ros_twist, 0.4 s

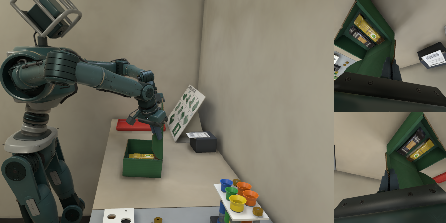R 523 -207 1035, 30 32 -90, -76 65 -2, 2. L 525 44 1034, 29 -33 -90, 76 65 1, 2. Base. Camera 490 -1264 1403, 6 97 -24, 100 -5 5

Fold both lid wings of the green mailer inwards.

right_twist: {linear: {x: -0.017, y: 0.026, z: -0.001}, angular: {x: 0.02, y: 0.00, z: -1.44}}
right_gripper: {position: 0.000}
left_twist: {linear: {x: -0.014, y: -0.026, z: -0.001}, angular: {x: 0.02, y: 0.00, z: 1.44}}
left_gripper: {position: 0.000}
cmd_vel: {linear: {x: 0.000, y: 0.000}, angular: {z: 0.000}}
